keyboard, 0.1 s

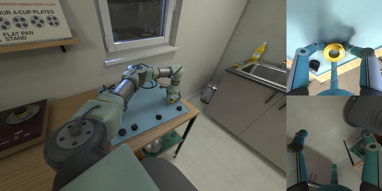R 450 255 -128, 0 100 0, -64 0 77, 142, tips 0 -82 147, 71 41 147, -71 41 147. L 207 537 579, 0 100 0, -37 0 93, 55, tips 0 35 146, 31 -18 146, -31 -18 146. Base. Head 50 40. Camera 558, 0 65 76, 100 0 0

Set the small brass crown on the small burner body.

L> x15
